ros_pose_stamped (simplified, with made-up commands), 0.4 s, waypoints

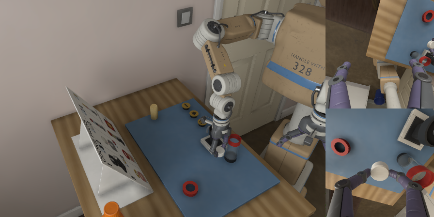R 424 -192 145, 1 10 -99, -100 2 -1, 34, tips 0 -25 146, 0 25 146. L 427 78 328, 0 0 -100, 0 -100 0, 126, tips 0 75 146, 0 -74 147. Base. Camera 1100 98 978, -57 -50 -65, -64 76 -2
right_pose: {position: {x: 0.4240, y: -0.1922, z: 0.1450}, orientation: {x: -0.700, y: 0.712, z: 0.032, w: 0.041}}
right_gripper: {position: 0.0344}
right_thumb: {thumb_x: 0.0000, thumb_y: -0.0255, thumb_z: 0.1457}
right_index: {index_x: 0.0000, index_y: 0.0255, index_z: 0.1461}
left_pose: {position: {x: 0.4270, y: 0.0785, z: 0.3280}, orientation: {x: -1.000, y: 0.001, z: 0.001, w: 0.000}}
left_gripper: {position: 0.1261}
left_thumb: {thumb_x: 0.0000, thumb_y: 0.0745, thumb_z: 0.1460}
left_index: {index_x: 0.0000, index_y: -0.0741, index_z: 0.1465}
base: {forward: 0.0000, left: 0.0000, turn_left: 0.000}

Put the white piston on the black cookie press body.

right_pose: {position: {x: 0.3554, y: -0.2418, z: 0.1824}, orientation: {x: -0.800, y: 0.597, z: 0.039, w: 0.030}}
right_gripper: {position: 0.0189}
right_thumb: {thumb_x: 0.0000, thumb_y: 0.0086, thumb_z: 0.1287}
right_index: {index_x: 0.0000, index_y: -0.0225, index_z: 0.1181}
left_pose: {position: {x: 0.4269, y: 0.0781, z: 0.3281}, orientation: {x: -1.000, y: 0.001, z: 0.000, w: 0.001}}
